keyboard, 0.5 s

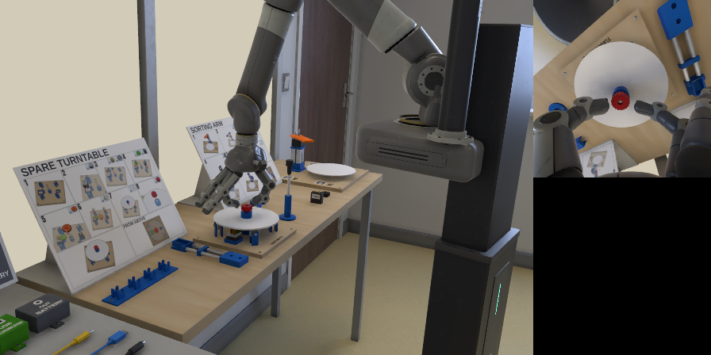R -45 459 1369, 0 100 1, -90 1 -44, 38, tips 0 -32 158, 30 125 157, 0 29 160, -30 124 157. Base. Camera 1356, 1 27 96, 100 -3 0

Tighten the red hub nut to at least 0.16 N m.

> d2 f5 s2 q62
